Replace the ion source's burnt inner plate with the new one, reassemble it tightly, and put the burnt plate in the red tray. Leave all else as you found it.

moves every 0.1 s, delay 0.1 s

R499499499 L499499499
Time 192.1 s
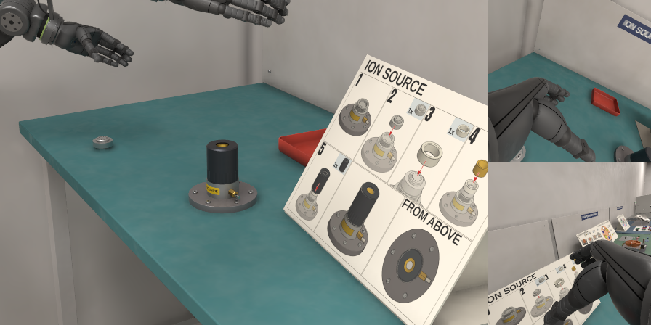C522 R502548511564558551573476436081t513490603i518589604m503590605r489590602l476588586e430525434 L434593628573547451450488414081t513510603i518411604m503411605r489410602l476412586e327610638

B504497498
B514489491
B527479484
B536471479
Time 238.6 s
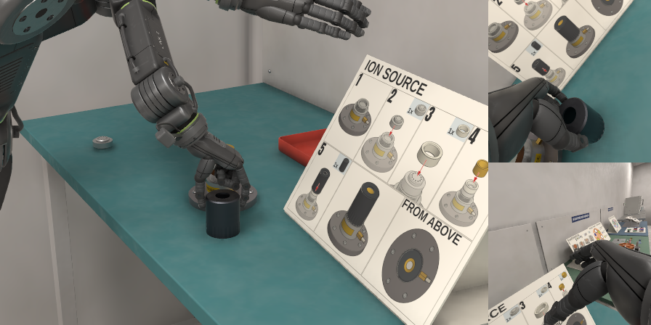C522 R526548493568558545567476430081t513490603i518589604m503590605r489590602l476588586e447524422 L490632540499600496400499492036t512494604i512428606m505463553r492465547l482465543e439553603

L499498501t500502500i500499500
L499495501t500502500i500498500
L499481500t500506500i500494500m500501503r500501503l500500501
L498466502t501504500m500500505l500502505
L498456508497498499500m500500506r500501506l500501503e482476512
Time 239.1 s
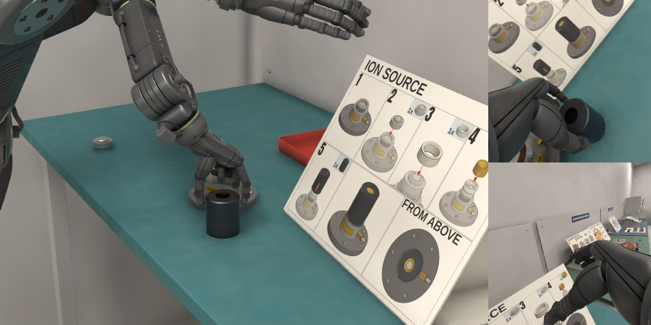C522 R526548493568558545567476430081t513490603i518589604m503590605r489590602l476588586e447524422 L490630541499600496400499492040t511497604i512425605m505463554r492465548l482465543e439552603

L497456517494495498500m500500505e475479522
L496466528489492496500m500500504l500500501e470490532
L495477535485489495500m500500503r500500502e467502540
L495485540482487494500e465511544
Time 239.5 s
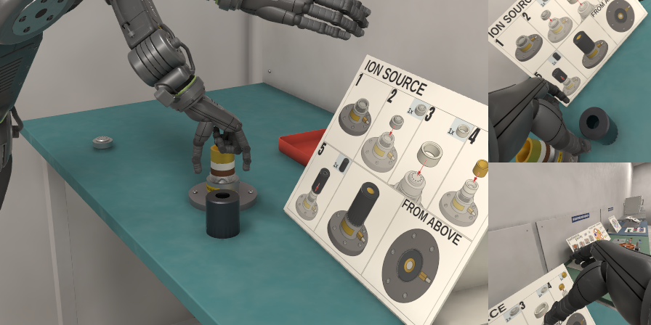C522 R526548493568558545567476430081t513490603i518589604m503590605r489590602l476588586e447525422 L490616545502599490401501487044t512500604i512422605m505463560r492466553l482466547e431545609

L495489542482486494500r500500502l501501503e463516543
L494490542482485494500e461518541
L494491542482485494500e459520538
L494491542481485494500e458522534
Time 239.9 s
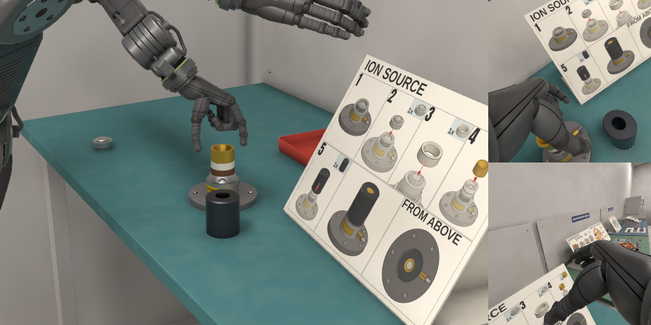C522 R526548493567558545567476430081t513490603i518589604m503590605r489590602l476588586e447525422 L489612558512595471404503471044t513500604i512422605m505463562r492466555l482468549e419550624

L494493542482486494500e457523531
L495501538484487495500e463524525
L496510531486489496500e471525519
L500522517491493497500e489524510
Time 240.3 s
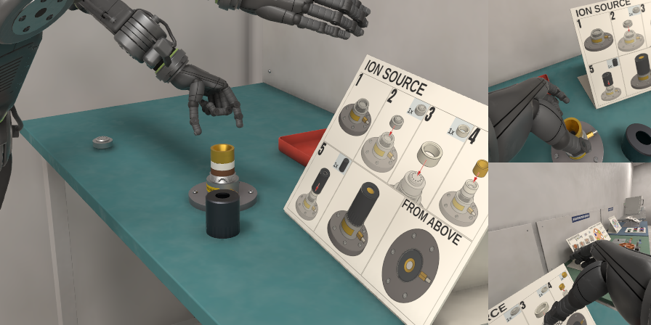C522 R525548493568558545567476430081t513490603i518589604m503590605r489590602l476588586e447525422 L488609571525586454411502455044t513500604i512422605m505463562r492466556l482468550e405557635

L503530503e504521503
L504531496
L503526494
L501516496
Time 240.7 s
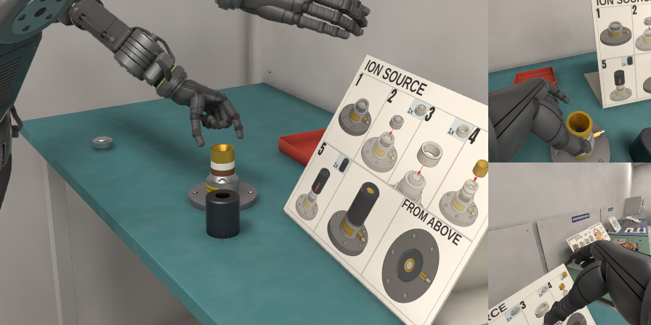C522 R525548493568558545567476430081t513490603i518589604m503590605r489590602l476588586e447525422 L488618575529581449414500450044t513500604i512422605m505463562r492466556l482468550e403565637

hold
L499502499
hold
hold
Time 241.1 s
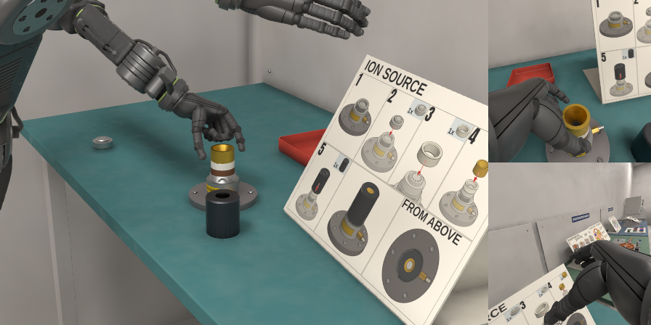C522 R525548493568558545567476430081t513490603i518589604m503590605r489590602l476588586e447525422 L489622574530581450414500450044t513500604i512422605m505463562r492466556l482468550e405567637

Lt500497500i501503500
Lt500495500i501505500
Lt500495500i500505500
Lt500496500i500505500
Lt500496500i500505500
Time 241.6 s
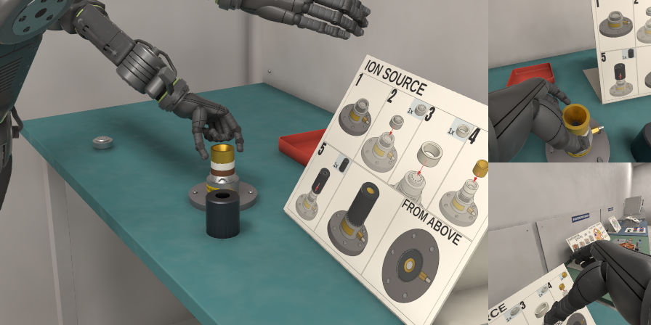C522 R525548493568558545567476430081t513490603i518589604m503590605r489590602l476588586e447525422 L489622574530581450414500450037t513495604i513427605m505463562r492466556l482468550e405567637

Lt500496500i500505500
Li500505500
Lt500496500i500505500
Lt500496500i500505500
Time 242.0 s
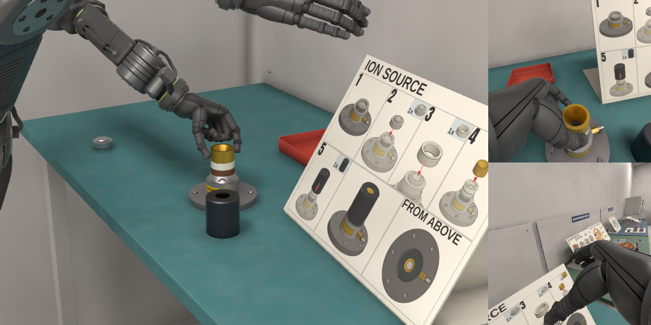C522 R525548493568558545567476430081t513490603i518589604m503590605r489590602l476588586e447525422 L489622574530581450414500450030t512491604i513433605m505463562r492466556l482468550e405567637

Lt500496500i500505500
Lt500496500i500505500
hold
Lt501489499i501510498m500500498r500500498l500499499
Lt501482497i502517496m500500497l500500498
Lt501481496i502518495r500500497
L499496499t502479496i503520495m500500497l501500498
L499493499r500500498l501500498
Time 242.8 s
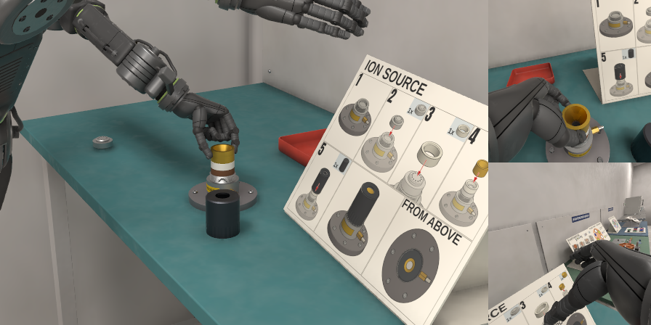C522 R525548493568558545567476430081t513490603i518589604m503590605r489590602l476588586e447525422 L489622574530581450414500450023t512487604i512438605m505463560r492466554l482467548e405567637

L499488500i503521494m500500497r500500498
L499485500t502478495r500500498l500500498
L499488500m500500497r500500498l500500498
L499492500i502521494r499500498
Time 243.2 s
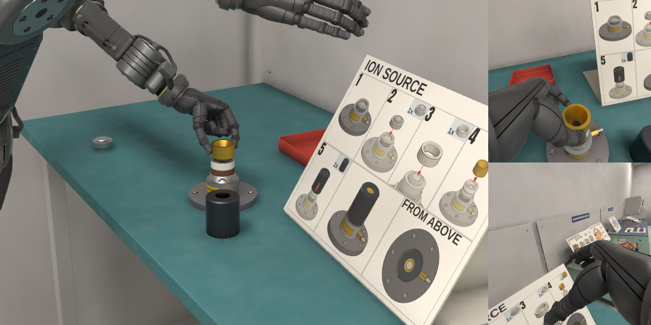C522 R526548493568558545567476430081t513490603i518589604m503590605r489590602l476588586e447525422 L489619574530581450414500450023t512487605i514439605m505463556r492466551l483467546e404566637

Lt503478495m500500498r499500498l500499498
L499498500
hold
Lm500499499r500499499l500499499
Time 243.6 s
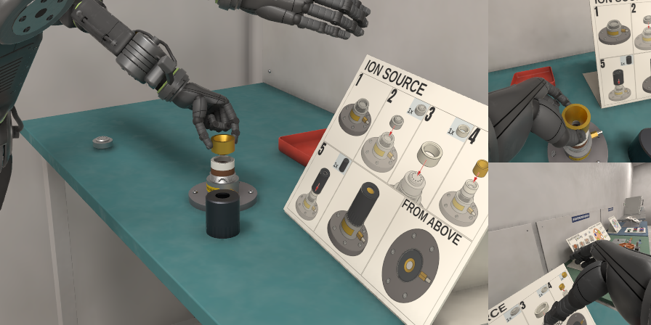C522 R526548493568558545567476430081t513490603i518589604m503590605r489590602l476588586e447525422 L489617574530581450414500450023t512486604i513438605m505463554r491467549l482466544e404565637

L498491500
L499476500
L497466505e489480500
L494466515r500499499l500499500e480482503
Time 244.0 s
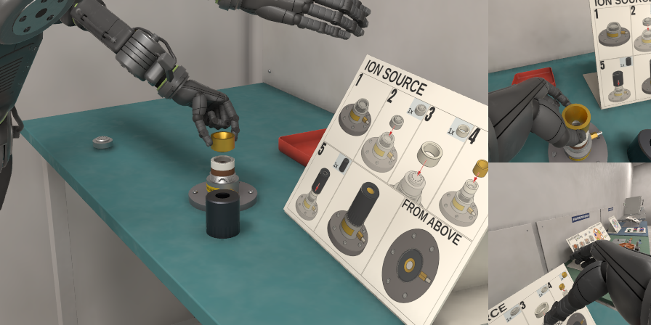C522 R526548493568558545567476430081t513490603i518589604m503590605r489590602l476588586e447525422 L489615574530581450414500450023t512486604i513438605m505462553r492466548l482466543e404564637

L491482527e472493508
L488506539e468509511
L486527545e465519513
L485538548e465524512
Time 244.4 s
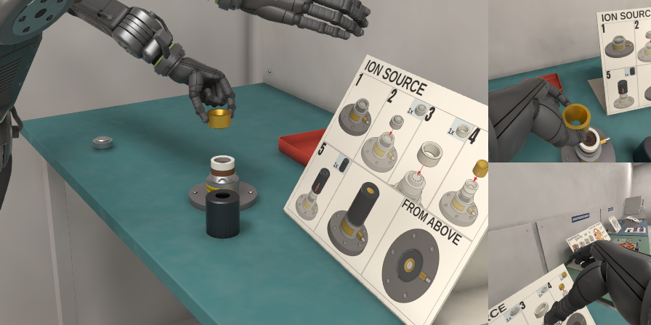C522 R525548493568558545567476430081t513490603i518589604m503590605r489590602l476588586e447525422 L487608581530581450414500450023t512486604i513438605m505462553r492465547l482465543e395560639

L485541546e471523508
L486541542
L489540533
L492538522
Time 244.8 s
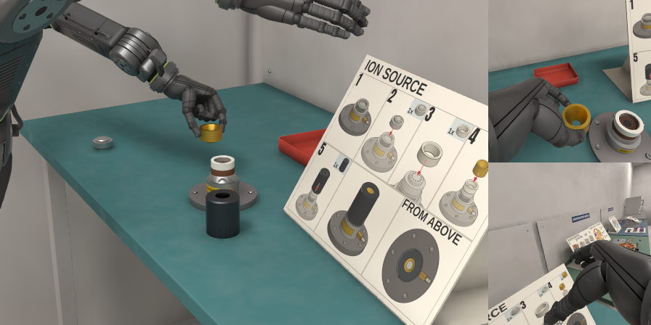C522 R525548493568558545567476430081t513490603i518589604m503590605r489590602l476588586e447524422 L482621597530581449413500450023t512486604i513438605m505462553r492465547l482465543e385568642

L495536511
L497534505
L499528501
L499521500
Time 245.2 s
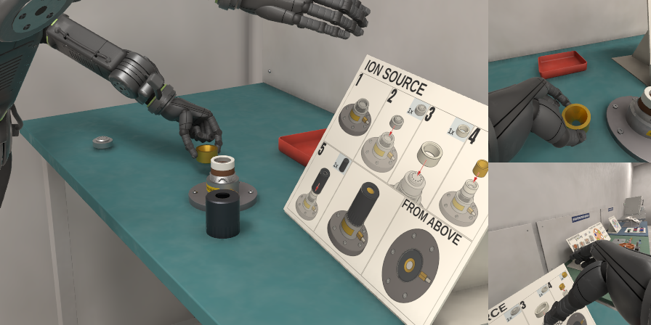C522 R525548493568558545567476430081t513490603i518589604m503590605r489590602l476588586e447524422 L481634603530581449413500450023t512486604i513438605m505462553r492465547l482465543e383574643

L499512499
L499506499
hold
hold
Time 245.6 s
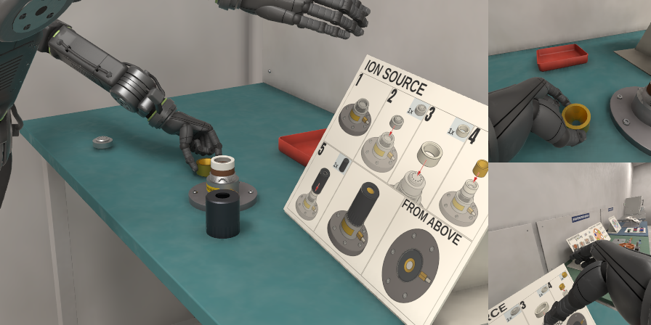C522 R525548493568558545567476430081t513490603i518589604m503590605r489590602l476588586e447524422 L481640603530581449414500450023t513486604i513438605m505462553r492465547l482465543e384577643

hold
Lt502483497i501516496r500499500
L500499499t500494499i500506499
Lt500501500i500499500r500501500
L499496499t500501500i501499500r500501500
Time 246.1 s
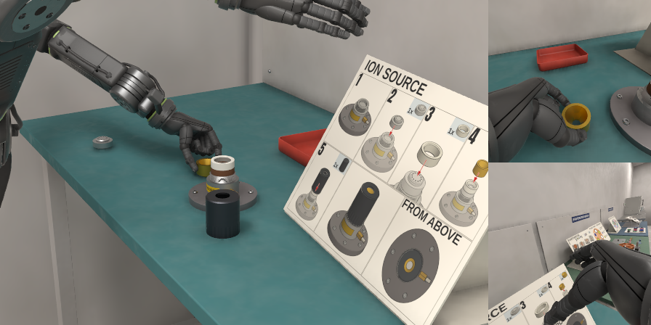C522 R525548493568558545567476430081t513490603i518589604m503590605r489590602l476588586e447524422 L481640603530581449414500450024t514487605i513438605m505462553r492464547l482465543e384577643

L499484500t500501500i501498500
L499469498t500502500i500498500e495482500
L501455491t500505500i500494500m500500501r500500501l500501501e498476499
L504449482501500501500t500507500i500492500m500501505r500502502
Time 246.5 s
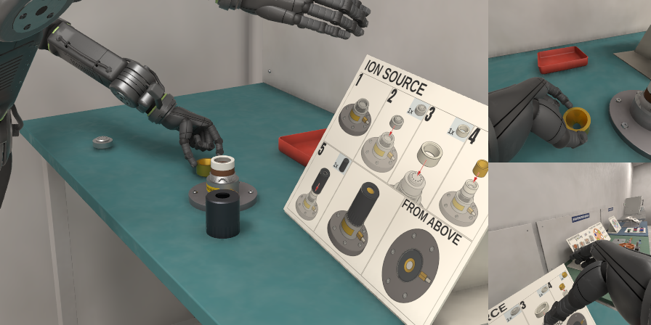C522 R526548493568558545567476430081t513490603i518589604m503590605r489590602l476588586e447524422 L481636603530581450414500450028t513489605i513435605m505462553r492465547l482465543e383575643

L508453468502500502500t500505500i500493500m500502506r500501505l500501502
L511460455504500503500t500502500m500501506l501501505
L513467447504500503500m500500504r500500503
L513473445504500502500m500499503r500500502l500500503e546475485
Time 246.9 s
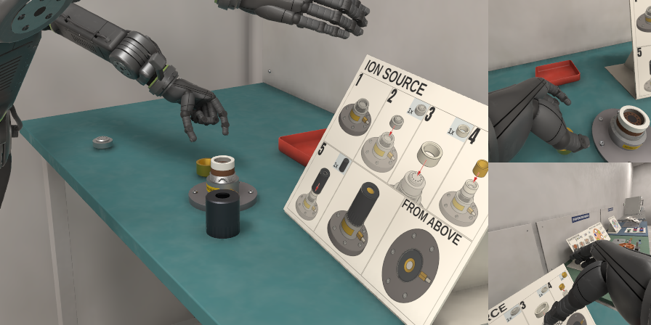C522 R525548493568558545567476430081t513490603i518589604m503590605r489590602l476588586e447524422 L483620594528583451414500449037t513495605i513427605m505464559r492466552l482466546e387567642

L511489453503500502500r500500502
L508506462503500501500m500500501l500500501
L507521474i499500500r500500502
L506527483l501501501
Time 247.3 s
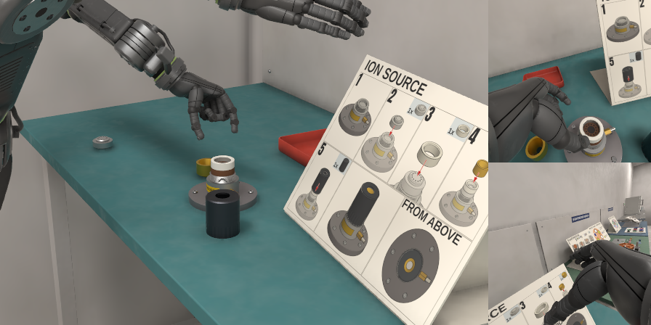C522 R526548493568558545567476430081t513490603i518589604m503590605r489590602l476588586e447524422 L487616578526585455414500449037t513495605i513427605m505463562r492466554l482466549e402561637

L505527491
L502523495
L500514498
L499507499
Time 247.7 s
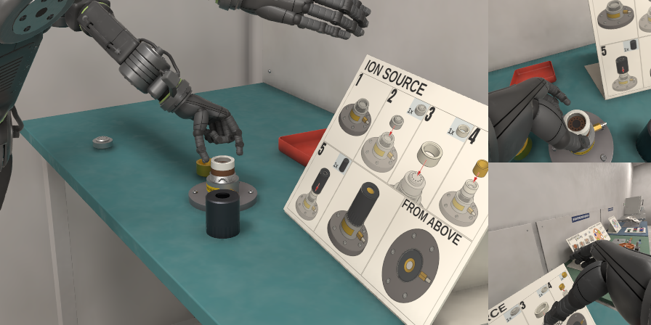C522 R526548493568558545567476430081t513490603i518589604m503590605r489590602l476588586e447525422 L489624573526586456414500449037t513495605i512427605m505463562r492467555l482467550e409566635

hold
hold
hold
Lt499498500i500503500
Lt499496500i500505500
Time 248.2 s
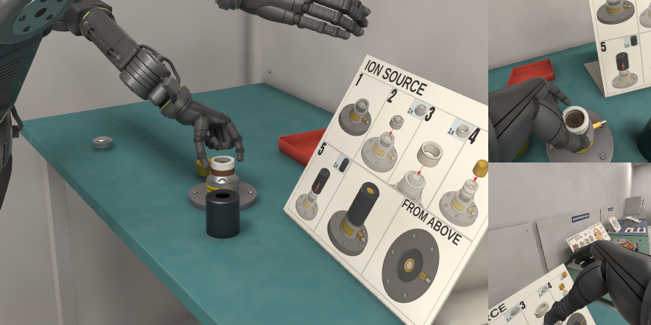C522 R525548493568558545567476430081t513490603i518589604m503590605r489590602l476588586e447525422 L489626573526586456414500449037t513495605i512427605m505463562r492467555l482467550e409567635

Lt500496500
Lt500496500i500505500
Lt500496500i500505500
Lt500496500i500505500
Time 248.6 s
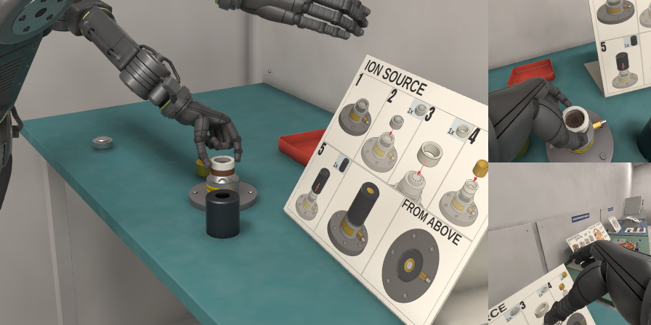C522 R525548493568558545567476430081t513490603i518589604m503590605r489590602l476588586e447525422 L489626573526586456414500449029t512490605i512433605m505463562r492467555l482467550e409567635

Lt500496500i500505500
Lt500500499i500505500
Lt500496499i501505499
Lt501489499i502510498m500500498r500500498l500500498
L499499499t501483498i502514497m500500497
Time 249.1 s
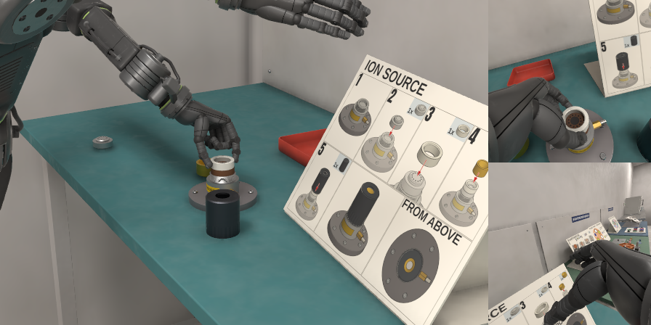C522 R526548493568558545567476430081t513490603i518589604m503590605r489590602l476588586e447525422 L489626573526586456414500449026t512489604i512437605m505463562r492467555l482467550e409567635

L499496499r500500497
L499493500t501484498i501515497m500500497l501500498
L499488500r500500498
L499486500m500500497r500500498l500500498e498488499
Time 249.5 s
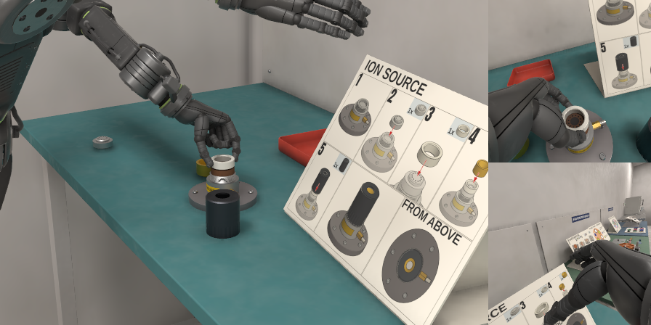C522 R526548493568558545567476430081t513490603i518589604m503590605r489590602l476588586e447525422 L489625573526586456414500449024t512487604i513438605m505463559r492467553l482467548e409567635

L499488500e499490499
Lm500500497r500500498l500500498
hold
L499499500t502485497m500500498r500500498l500499498
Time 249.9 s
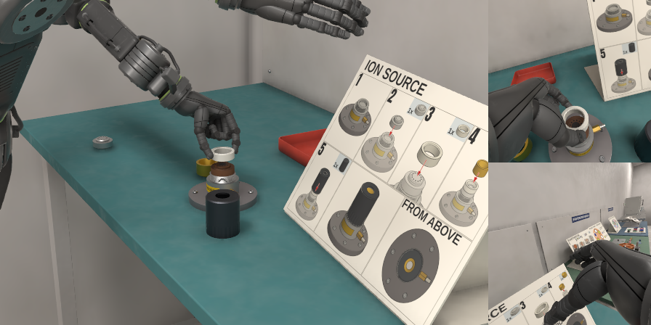C522 R525548493568558545567476430081t513490603i518589604m503590605r489590602l476588586e447524422 L489622573526586456414500449023t512487605i512438605m505463555r492467550l482467545e408564635

hold
hold
L498483500m500499499r500499499l500499499
L494470502
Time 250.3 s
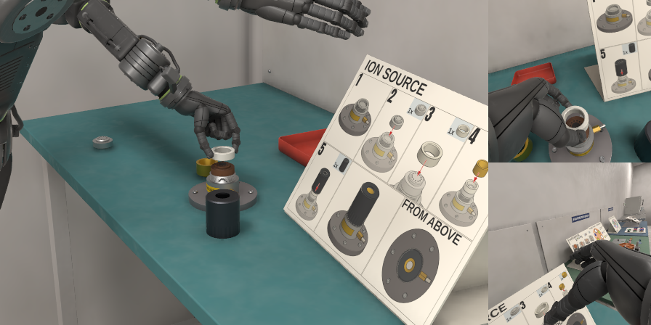C522 R526548493568558545567476430081t513490603i518589604m503590605r489590602l476588586e447524422 L489622573526586456414500449023t513487604i512438605m505463554r492467549l482466544e408564635

L480476511500501500500
L464495520e458503516
L452516527500502500500r499499499e445515520
L448527530
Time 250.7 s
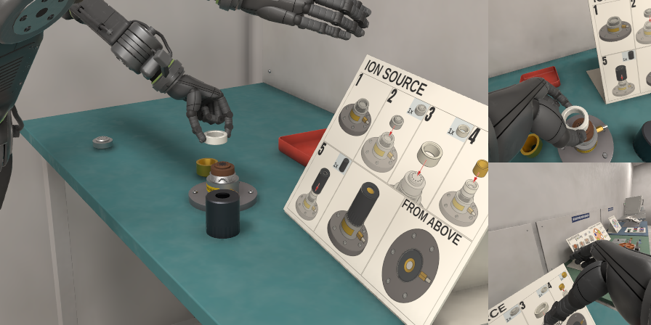C522 R526548493568558545567476430081t513490603i518589604m503590605r489590602l476588586e447524422 L484615576526586456414500450024t513487604i512438605m505462553r492466548l482465543e401561637

L447532530500502500500
L448534529500502501500
L453535525500502501500
L461535520
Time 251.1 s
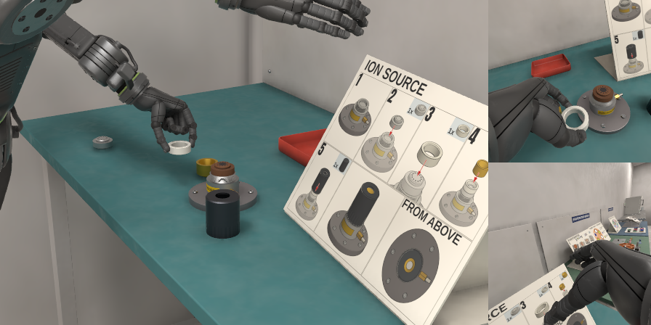C522 R525548493568558545567476430081t513490603i518589604m503590605r489590602l476588586e447525422 L467625586525586455413501451024t513487604i512438605m505462553r491465547l482465543e379570643

L475535513
L487535506
L495528502
L498520500
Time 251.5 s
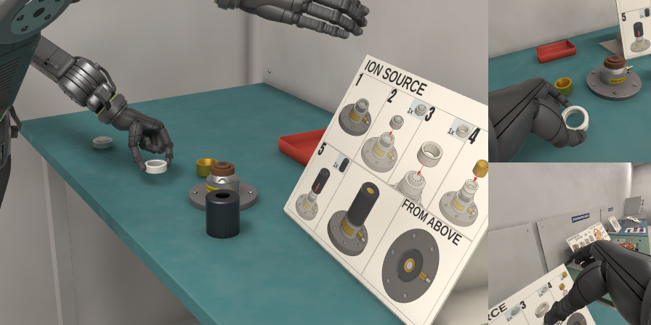C522 R525548493568558545567476430081t513490603i518589604m503590605r489590602l476588586e447525422 L457637592525586455412500452024t513487604i512438605m505462553r491465547l482465543e367577643

L498510500
L498504499
hold
hold
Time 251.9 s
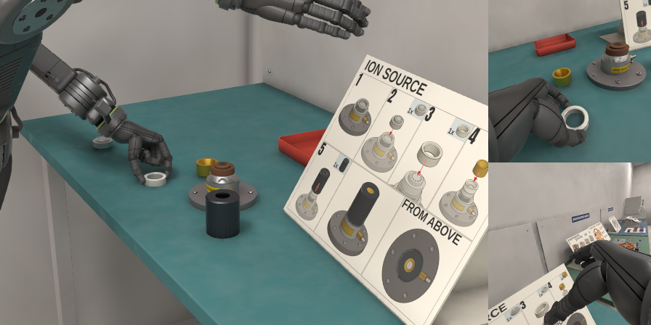C522 R525548493568558545567476430081t513490603i518589604m503590605r489590602l476588586e447525422 L457642592524586455412500452024t513486604i512438605m505462553r491465547l482465543e368579643

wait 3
Lt500492499i501508499r500499500
L500499500t501500500i500501500r500500499
Lt500501500i500499500r500501500e498503499
L500495499t500501500i500498500r500501500
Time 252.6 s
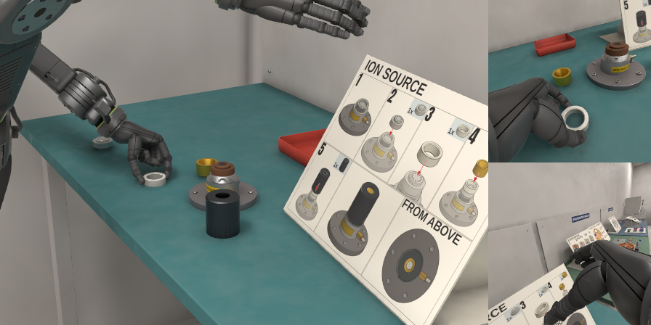C522 R525548493568558545567476430081t513490603i518589604m503590605r489590602l476588586e447525422 L457642592524586455412500452026t513488604i512437605m505462553r491465547l482465543e368579643

L500482499t500501500i500498500
L502468498t500502500i500498500r500499500
L513458492499500499500t500507500i500492500m500501504r500500503l500500502
L527456485t500506500m500501506r500501503l500501503
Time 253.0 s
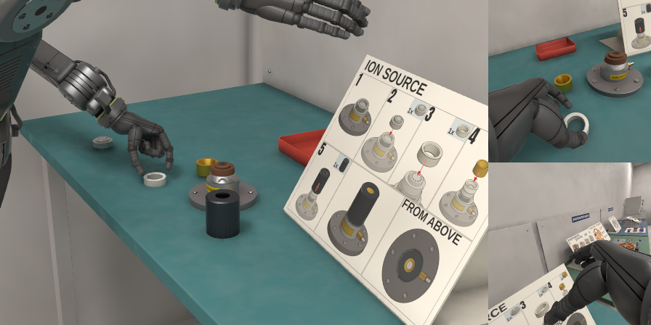C522 R525548493568558545567476430081t513490603i518589604m503590605r489590602l476588586e447524422 L458634591525586455412500452031t513491604i512432606m505463554r492465548l482465543e367578643

L540461478498499499500t500504500m500501506r500501505l500502505
L548466474498498499500t500501500m500500505r500500504
L552470471498498498500m500500504r500500503l500500502e566479493
L552474471498498498500r500500502l501500501e565481488
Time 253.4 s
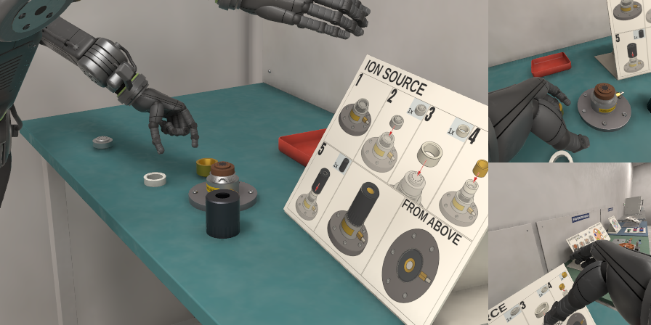C522 R526548493568558545567476430081t513490603i518589604m503590605r489590602l476588586e447524422 L473622584526585453413499451037t513495604i512427605m505464561r492466553l482467548e385572642

L546486474498498498500r500500502l501500501e557487486
L537501478498499498500
L525518483l500500501
L516528488r500500501l500500501
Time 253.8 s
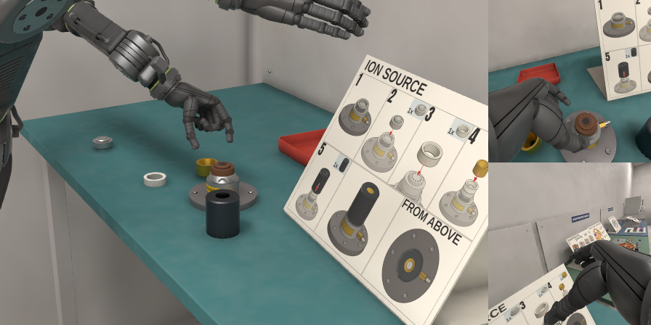C522 R526548493568558545567476430081t513490603i518589604m503590605r489590602l476588586e447524422 L486619576527583452413500450037t513495604i512427605m505464562r492466555l482467549e399568639

L508529492
L503525494
L500515497
hold
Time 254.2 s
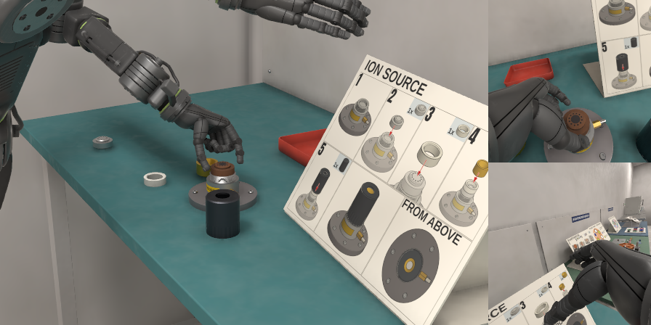C522 R525548493568558545567476430081t513490603i518589604m503590605r489590602l476588586e447524422 L489629573528583452413500450037t513495604i512427605m505464562r492466555l482467550e407575637

L499502500
hold
hold
hold
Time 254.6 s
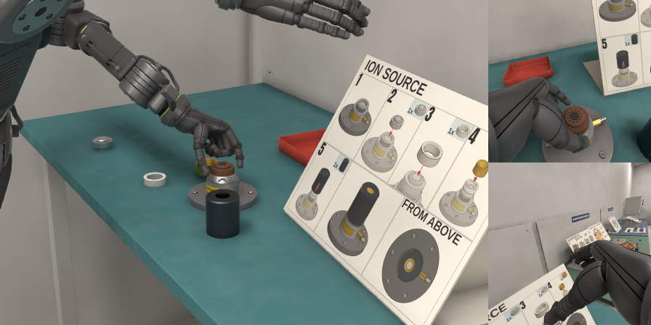C522 R525548493568558545567476430081t513490603i518589604m503590605r489590602l476588586e447524422 L489630573528583452413500450037t513495604i512427605m505464562r492466555l482467550e407575637

Lt500495500i501504500
hold
Li500504500
Lt500496500i500505500
Lt500496500i500505500
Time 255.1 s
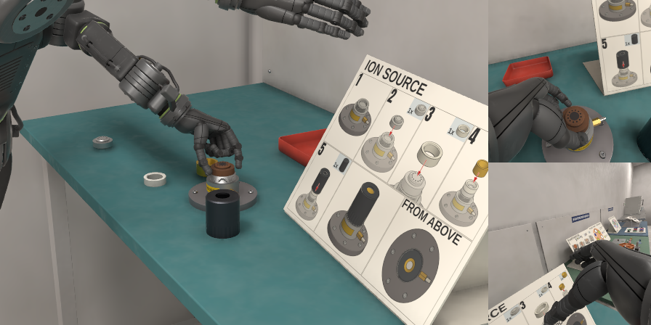C522 R525548493568558545567476430081t513490603i518589604m503590605r489590602l476588586e447524422 L489630573528583452413500450030t513490604i513431605m505464562r492466555l482467550e407575637

Lt500496500i500505500
Lt500501500i500505500
Li500505500
Lt500494499i500506499
Lt501485498i501511498m500500498r500500498l500500498
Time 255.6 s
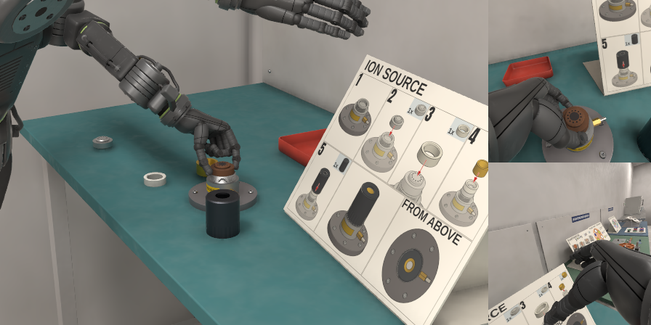C522 R526548493568558545567476430081t513490603i518589604m503590605r489590602l476588586e447524422 L489630573528583452413500450025t513489604i513438605m505464562r492466555l482467550e407575637

Lt501479496i502516496m500500497l501500498
Lr500500497
L499497500t501479496i502518495m500500497l501500498
L499494500t501480496r500500498
L499490500m500500497r500500498l500500498
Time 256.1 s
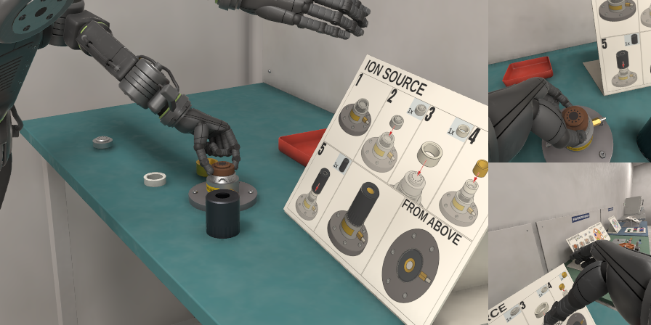C522 R525548493568558545567476430081t513490603i518589604m503590605r489590602l476588586e447524422 L489629573528583452413500450023t513487604i513438605m505464558r492466552l483467547e407575637

L499486500e499490500
L499487499m500500497r500500498l500500498e501488499
L499491499e501492499
Lm500500498r500500498l500499498
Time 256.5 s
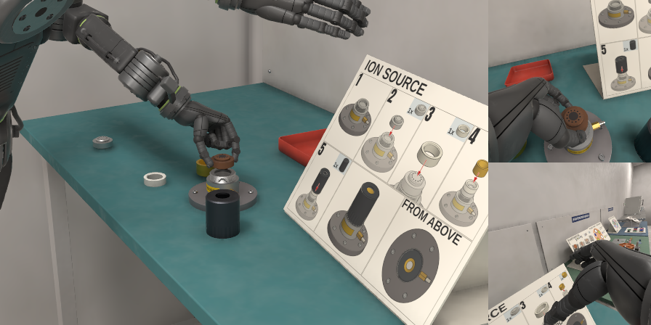C522 R525548493568558545567476430081t513490603i518589604m503590605r489590602l476588586e447524422 L489625573528583452413500450023t512487604i513438605m505463555r492467550l482467545e406572637

hold
hold
Lm500499499r500499499l500499499
L501498502
L510496511500498500500
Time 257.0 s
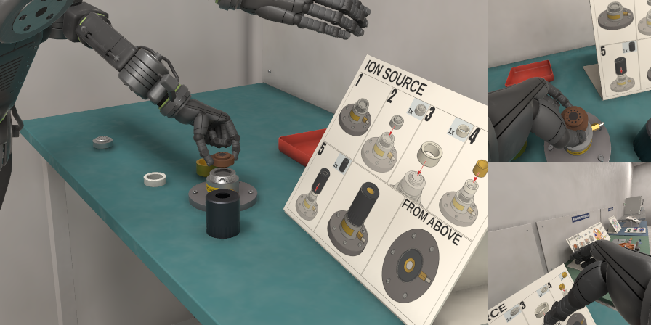C522 R526548493568558545567476430081t513490603i518589604m503590605r489590602l476588586e447524422 L489625573528583452413500450024t512487604i513438605m505463553r492466548l482466543e406572637

L521494522500497500500
L534495534500496500500r499499499
L543497543500495500500e510495495
L548499548500494500500e514495493
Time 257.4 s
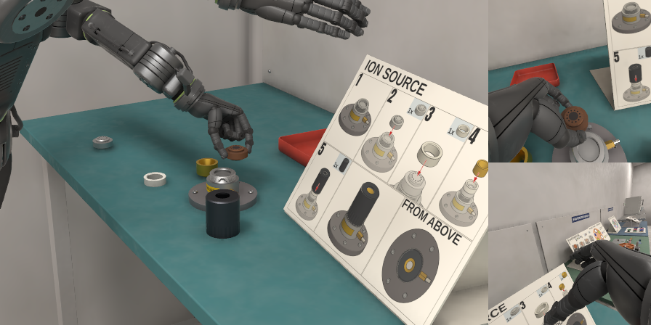C522 R525548493568558545567476430081t513490603i518589604m503590605r489590602l476588586e447524422 L497624581529583453415500447024t512487604i513438605m505463553r492465547l482465543e407571636

L549500550500493499500e519496490
L550500550500493499500e522498488
L550500550500493499500e526500485
L550500550501493499500e529502482
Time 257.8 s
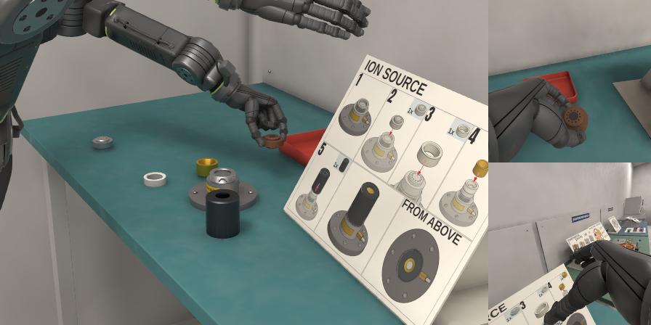C522 R526548493568558545567476430081t513490603i518589604m503590605r489590602l476588586e447525422 L514624597532583454419499441024t512487604i513438605m505463553r491465547l482465543e412570633

L550500550501493499500e534507478
L550500550501493499500e536513474
L548502548501493499500
L538510537
